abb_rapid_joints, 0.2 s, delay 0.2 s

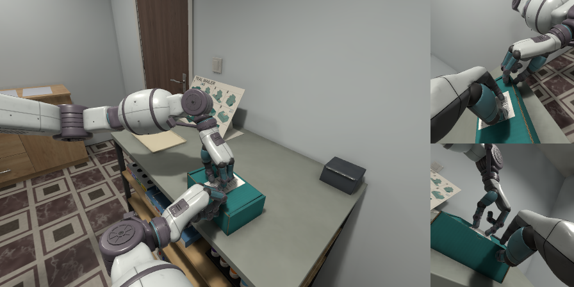R joints 68 44 -91 126 138 90 -84, 642 -97 83, 79 -9 -61, 60 -7 80, 7, tips 21 39 153, 23 78 155, 9 54 93. L joints 76 27 -55 93 81 -76 -38, 697 -28 98, 1 -1 -100, -1 100 -1, 11, tips 18 -36 153, 23 -80 154, 9 -54 93. Torso joints 498. Base. Camera 346 -378 509, 61 63 -48, 74 -67 5
T_ROB_R: MoveAbsJ [67.9,44.4,-90.5,125.6,137.7,90.3,-83.9], vmax, fine, tool0;
T_ROB_R: g_MoveTo 7.0;
T_ROB_R: Set_thumb [21.3,38.7,153.5];
T_ROB_R: Set_index [23.3,77.7,155.3];
T_ROB_R: Set_middle [8.7,54.5,93.1];
T_ROB_L: MoveAbsJ [75.8,27.5,-55.1,93.0,81.3,-75.9,-37.8], vmax, fine, tool0;
T_ROB_L: g_MoveTo 11.2;
T_ROB_L: Set_thumb [17.9,-35.6,152.9];
T_ROB_L: Set_index [23.2,-80.1,154.2];
T_ROB_L: Set_middle [8.9,-54.3,93.2];
Set_torso [498.2];
Set_base [0.0,0.0,0.0];

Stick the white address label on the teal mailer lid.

T_ROB_R: MoveAbsJ [68.0,44.3,-90.5,125.5,137.8,90.2,-83.9], vmax, fine, tool0;
T_ROB_R: Set_thumb [20.9,39.1,153.2];
T_ROB_R: Set_middle [8.0,54.2,93.4];
T_ROB_L: MoveAbsJ [74.3,28.7,-55.1,96.1,81.2,-75.6,-36.4], vmax, fine, tool0;
T_ROB_L: g_MoveTo 12.7;
T_ROB_L: Set_thumb [25.5,-34.1,153.2];
T_ROB_L: Set_index [23.2,-80.1,155.2];
T_ROB_L: Set_middle [8.8,-54.3,93.3];
Set_base [0.0,-0.1,0.0];
